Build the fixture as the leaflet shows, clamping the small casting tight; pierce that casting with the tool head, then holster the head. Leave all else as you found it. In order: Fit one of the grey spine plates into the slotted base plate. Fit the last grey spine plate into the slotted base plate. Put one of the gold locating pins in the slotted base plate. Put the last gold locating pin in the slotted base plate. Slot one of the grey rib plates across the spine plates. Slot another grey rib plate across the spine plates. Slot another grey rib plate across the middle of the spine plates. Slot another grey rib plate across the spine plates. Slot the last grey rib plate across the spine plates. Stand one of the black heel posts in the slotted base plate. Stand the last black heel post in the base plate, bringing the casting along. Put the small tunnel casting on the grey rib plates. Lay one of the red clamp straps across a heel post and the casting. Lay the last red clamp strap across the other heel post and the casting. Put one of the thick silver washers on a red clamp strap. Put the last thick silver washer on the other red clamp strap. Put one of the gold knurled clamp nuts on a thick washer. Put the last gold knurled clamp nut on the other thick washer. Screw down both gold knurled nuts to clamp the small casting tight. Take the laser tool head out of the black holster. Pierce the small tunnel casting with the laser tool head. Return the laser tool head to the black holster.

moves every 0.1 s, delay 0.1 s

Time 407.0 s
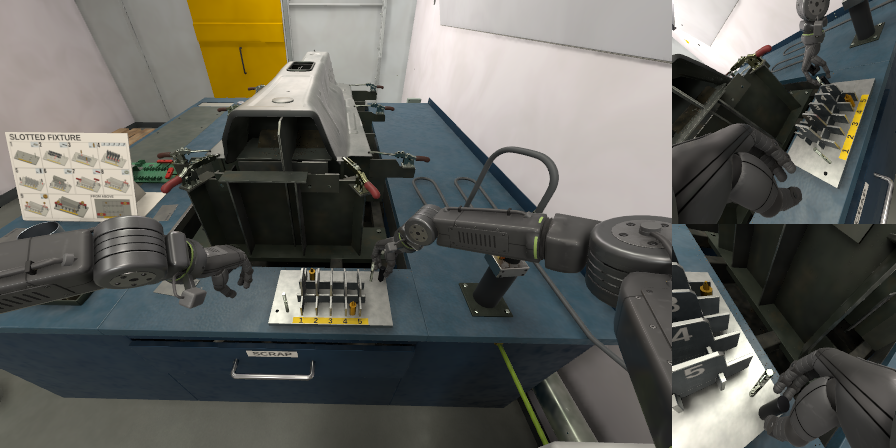C540 R532633362492596474459521589020t512523604i520555606m505556605r492534555l482532550e592558301 L455599324500600500450500414013t512474604i519447606m505448606r492467555l482468550e377548266 E500540

Rt500504500i500494500m500496500
Rt500503500i500494500m500496500
Rt500503500i500494500m500496500
Rt500499500i500498499m500496500
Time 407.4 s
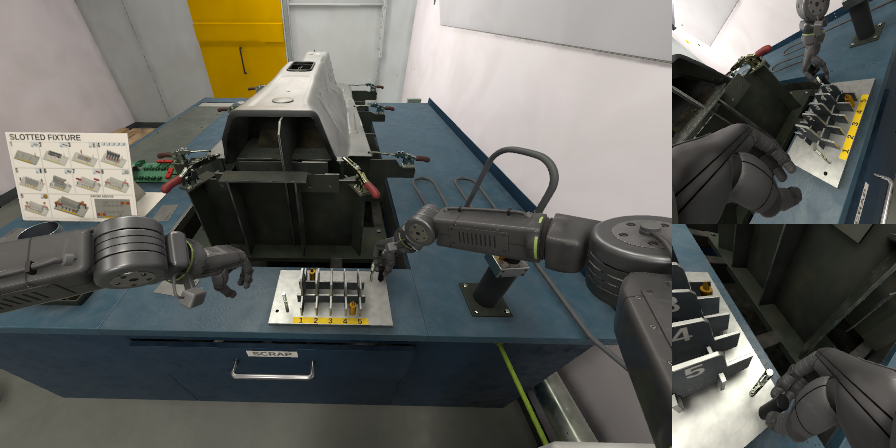C540 R532633362492596474459521589012t512525604i521549606m505550605r492534555l482532550e592558301 L455599324500600500450500414013t512474604i519447606m505448606r492467555l482468550e377548266 E500540

Rm500495500
Ri499500499m500495500
Rm500497500
Rt501507499i499498500m500500499l500500499
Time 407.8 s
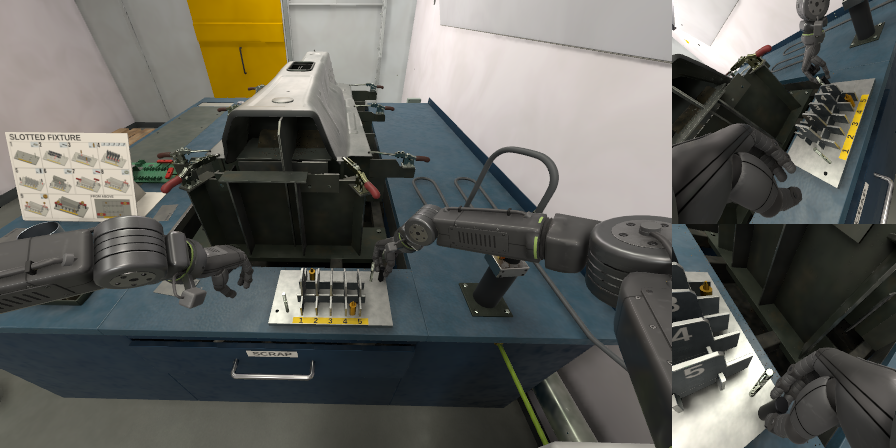C540 R532633362492596474459521589012t512523605i520549605m505546606r492534555l482532550e592558301 L455599324500600500450500414013t512474604i519447606m505448606r492467555l482468550e377548266 E500540

Rt501509498i499497499m500500498r500500498l500500498
Rt500507499m500500499
Rm500498499r500500497l500500498
Rt500507498i500496499m500497499l501500498
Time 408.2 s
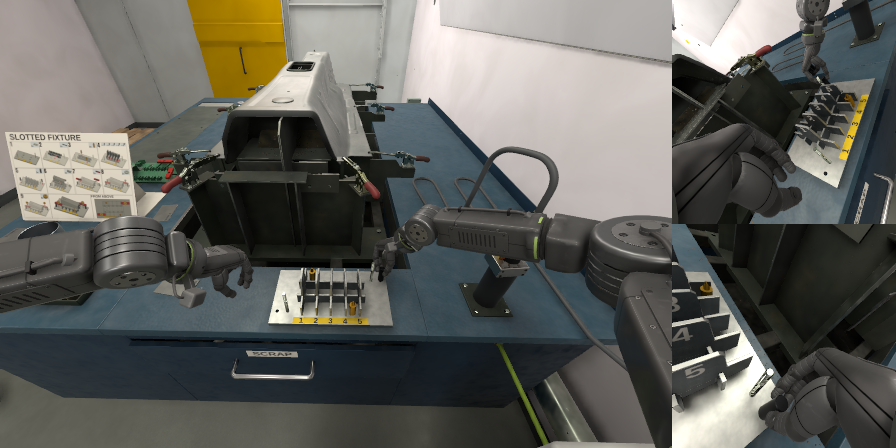C540 R532633362492596474459521589010t513525605i520549605m505548605r492534553l482533548e592558301 L455599324500600500450500414013t512474604i519447606m505448606r492467555l482468550e377548266 E500540

Rr500500498
Rt500508498i499495499r500500498l500500498
Rr500500498
hold
Rr500501498l500501499
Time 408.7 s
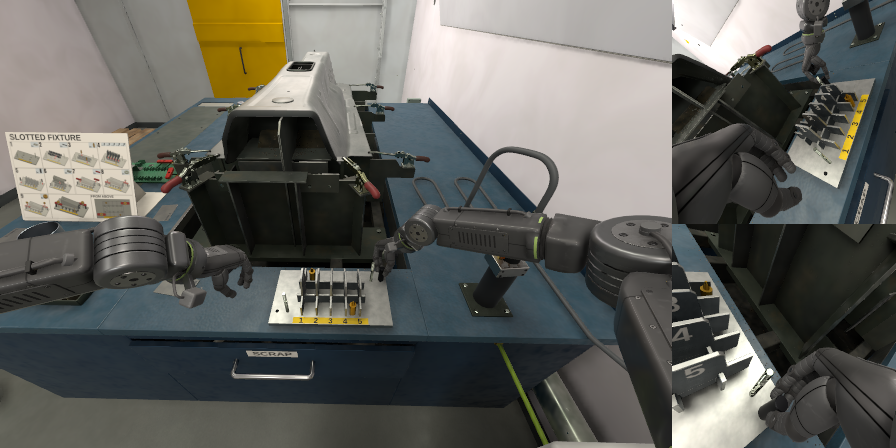C540 R532633362492596474459521589009t512525605i520548606m505547605r492533550l482533546e592558301 L455599324500600500450500414013t512474604i519447606m505448606r492467555l482468550e377548266 E500540

R500499499501500500500
R500499498503500499500
R500499498504500499500
R500499497504500499500r499501499l500501499
R500499497504500499500
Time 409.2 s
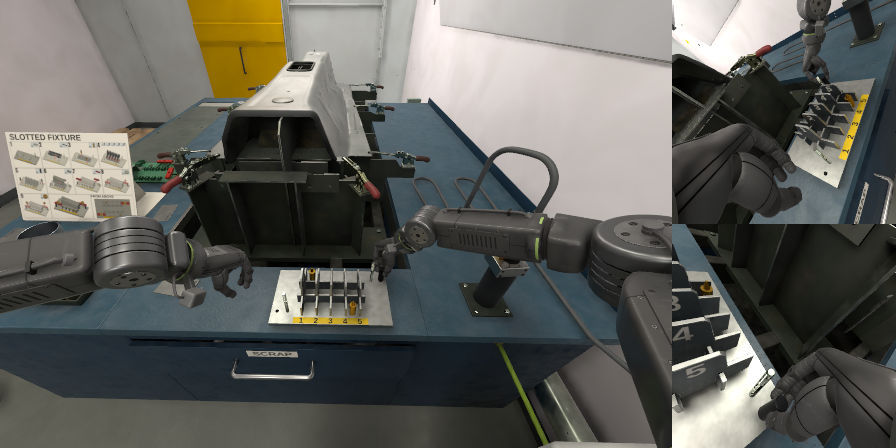C540 R532633362493597477459518589009t512526605i520548606m505547605r492534549l482534545e593557301 L455599324500600500450500414013t512474604i519447606m505448606r492467555l482468550e377548266 E500540

R499499497504500499500
R499499498504500499500
R499499498503500499500
R500499497503500499500
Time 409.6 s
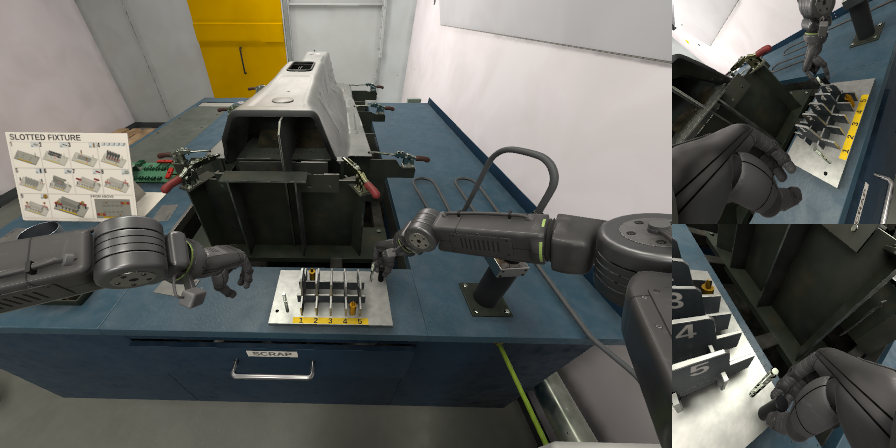C540 R531633361494598481459515590009t512526604i520548606m505547605r491535548l482535544e593556300 L455599324500600500450500414013t512474604i519447606m505448606r492467555l482468550e377548266 E500540

R500499497504500499500
R500499497504500499500
R500499498504500499500
R500499498504500499500
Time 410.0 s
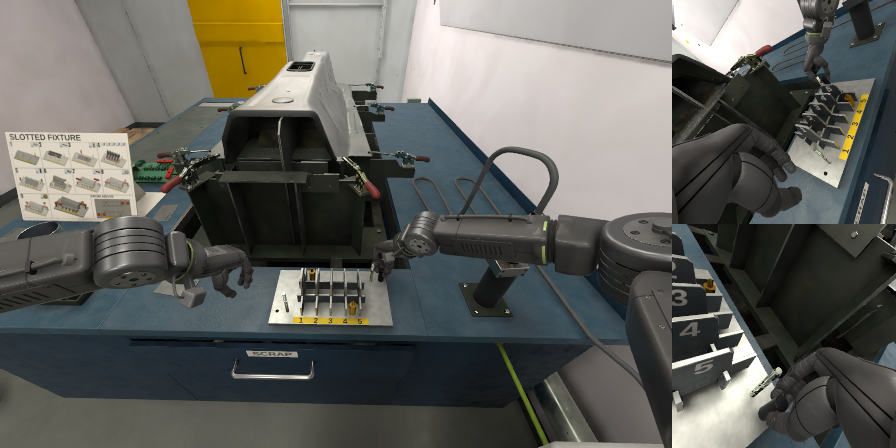C540 R531633361496599485459512591009t512526604i520548606m505547605r491535548l482535544e594556300 L455599324500600500450500414013t512474604i519447606m505448606r492467555l482468550e377548266 E500540

R500499497504500499500
R500499497504500499500
R500499497504500499500
R499499498504500499500
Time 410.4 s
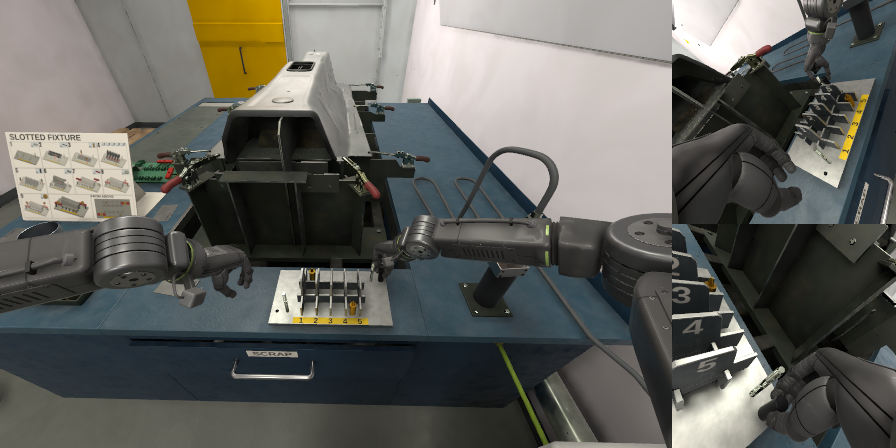C540 R531633361497599490459508591009t512526604i520548606m505547605r491535548l482535544e595556299 L455599324500600500450500414013t512474604i519447606m505448606r492467555l482468550e377548266 E500540

R499499498503500499500e499498501
R499499498503500499500
R500498497504500499500
R500498497504500499500
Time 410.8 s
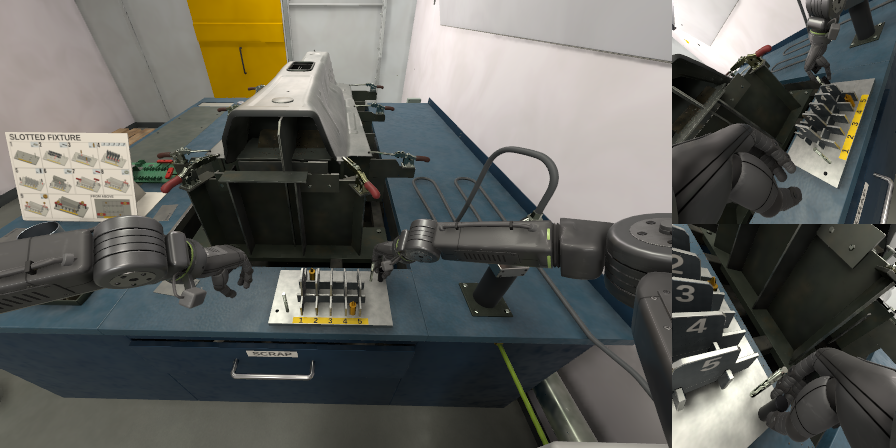C540 R531633360498600494459505591009t512526604i520548606m505547605r491535548l482535544e595555299 L455599324500600500450500414013t512474604i519447606m505448606r492467555l482468550e377548266 E500540

R500499497504500499500
R500499497504500499500
hold
Rt502507498i499495498m500498500
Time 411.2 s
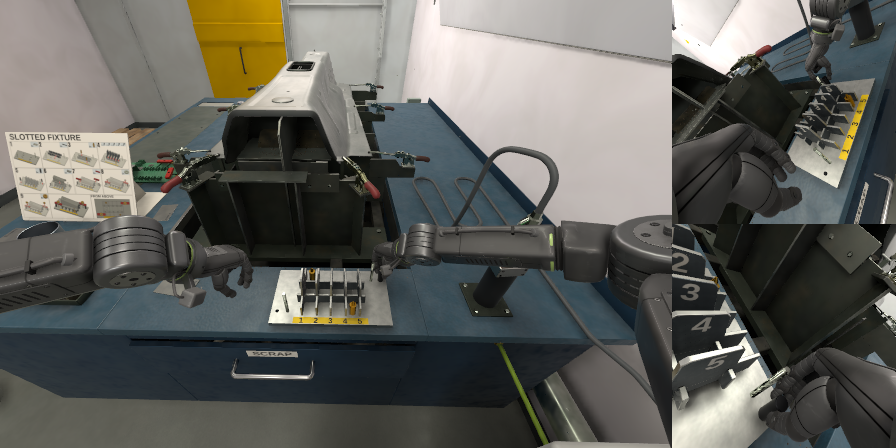C540 R531632360499600499460501591009t512526604i520548606m505547605r491535548l482535544e596556298 L455599324500600500450500414013t512474604i519447606m505448606r492467555l482468550e377548266 E500540

R500499499501500500500
hold
hold
hold
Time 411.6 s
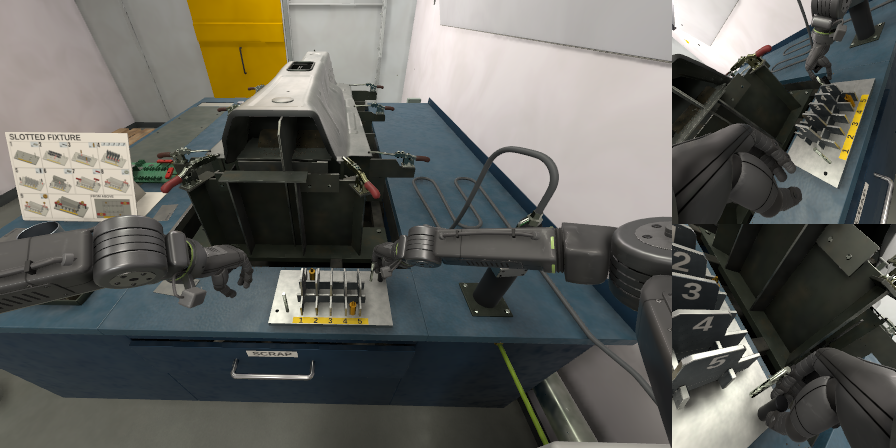C540 R531632360500600500460500591009t513526604i520548605m506547606r491535548l482535544e596556298 L455599324500600500450500414013t512474604i519447606m505448606r492467555l482468550e377548266 E500540

R500500499
R501502499
R501504498
R501504498500500499500
R500503498
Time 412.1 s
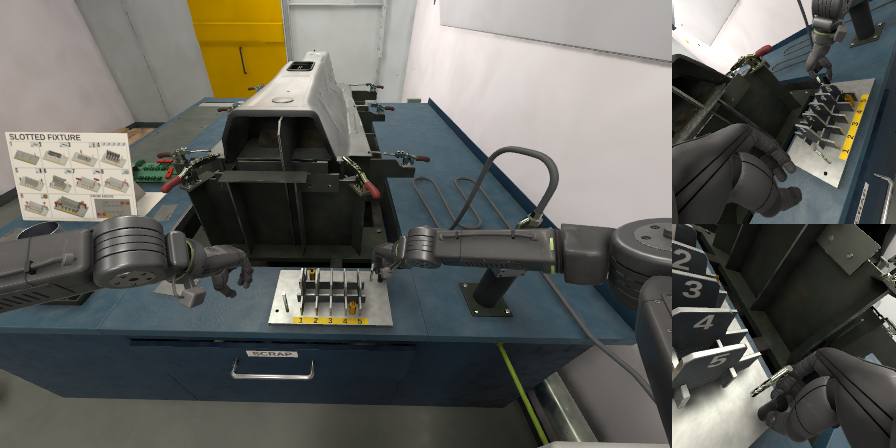C540 R531633360500600500460500591009t513526604i520548605m506547606r491535548l482535544e596557298 L455599324500600500450500414013t512474604i519447606m505448606r492467555l482468550e377548266 E500540

R500502499
R500502499t501508498i499494498m499497498
Rt501509498m499496498r500501499l500500499
Rt501510497
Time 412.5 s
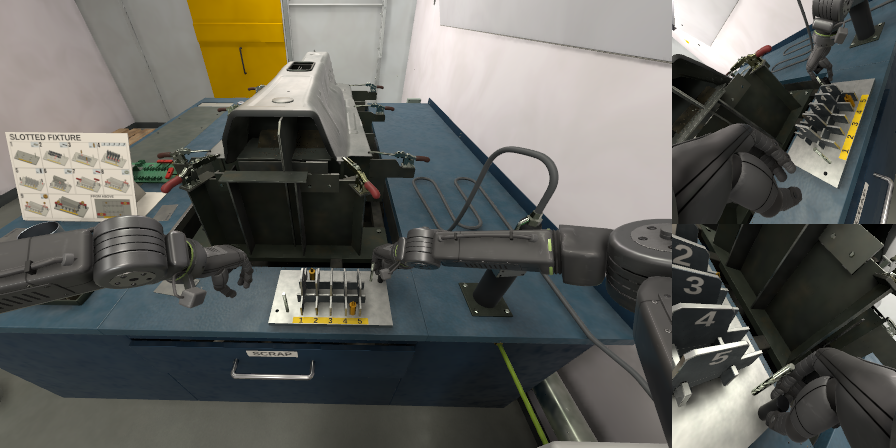C540 R531634360501600500460500591009t512526604i520548605m505547605r491535548l482535544e596557299 L455599324500600500450500414013t512474604i519447606m505448606r492467555l482468550e378548267 E500540

Ri499494498m500497499
R500499499
Rl500501500
hold
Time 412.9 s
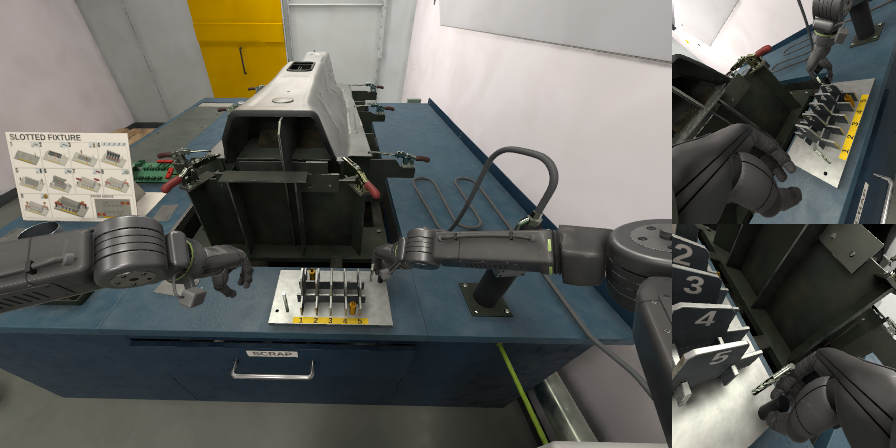C540 R531634360501600500460501591009t512526604i520548605m505547605r491536547l481535543e596557299 L455599324500600500450500414013t512474604i519447606m505448606r492467555l482468550e377548267 E500540

hold
Rt502509498
Rt501504499i500497499m500498499
Rt500499500i500501500m500501500
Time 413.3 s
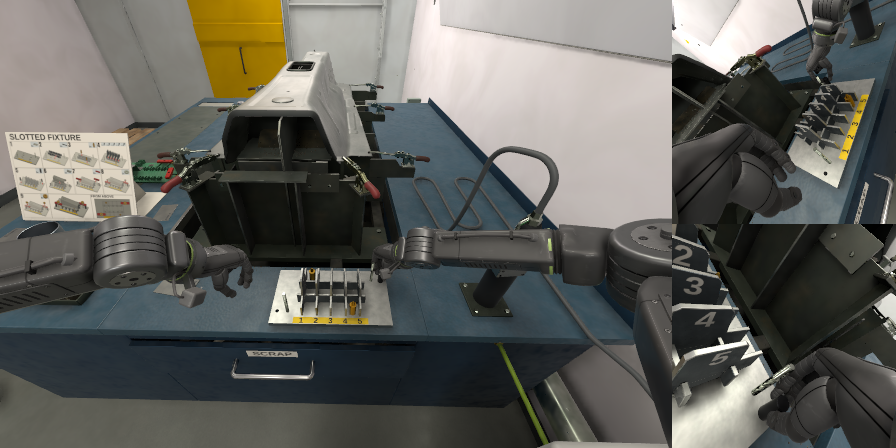C540 R531633360501600500460501591009t512526604i520548605m505547605r491536547l481535543e596557299 L455599324500600500450500414013t512474604i519447606m505448606r492467555l482468550e377548266 E500540

hold
Rt500499500i500502500m500502500
Rt500498500i500502500m500503500
Rt500496500i500504500m500504500
